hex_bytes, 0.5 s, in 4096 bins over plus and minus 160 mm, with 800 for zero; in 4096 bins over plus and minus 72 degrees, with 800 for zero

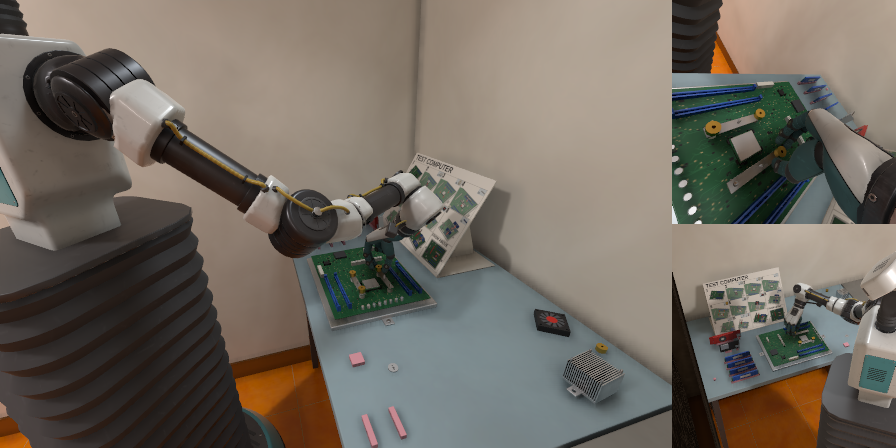R 92 454 724, -3 100 2, -74 -4 67, 21, tips 15 29 124, 24 64 126, 6 65 126, -10 40 66, -21 39 59. Base. Camera 510, -2 41 91, 100 6 0

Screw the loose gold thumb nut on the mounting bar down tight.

7FB7FE7FD7FA7FC849E9F7FF84D8017FB7A38028007A6801800800800800800800800800800
